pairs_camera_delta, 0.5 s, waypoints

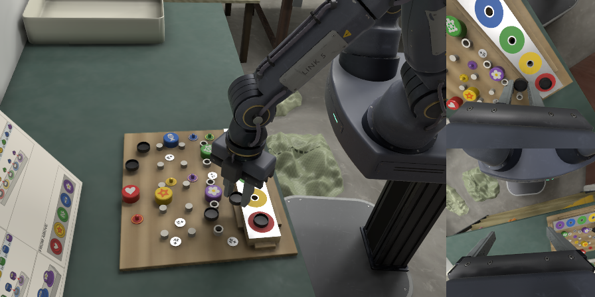R 167 -369 978, -7 74 67, -2 67 -74, 110. L 27 90 817, -8 74 67, 81 44 -39, 29. Base. Camera 679, 7 -74 -67

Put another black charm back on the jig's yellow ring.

R: position x=+0 y=+0 z=+0 | L: position x=+40 y=-16 z=+18 rotation rx=+0.4 ry=-2.8 rz=-2.7 grip=-4 | base forward=+0 left=+0 turn_left=+0.0
